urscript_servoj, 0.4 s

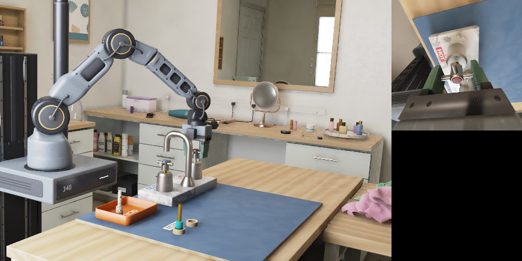R joints -49 35 93 0 52 140, 386 378 133, 0 0 -100, 100 -1 0, 55. Torso joints 523. Base. Camera 1169 -1075 470, -47 87 -15, 87 48 5
servoj([-0.8607, 0.6186, 1.6194, -0.0043, 0.9019, 2.4422])
rq_move(105)
set_torso([0.523])
set_base([0.000, 0.000, 0.0000])

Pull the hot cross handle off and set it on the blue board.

servoj([-0.8406, 0.5771, 1.5360, -0.0021, 1.0264, 2.4208])
rq_move(131)
set_base([0.000, 0.000, 0.0005])
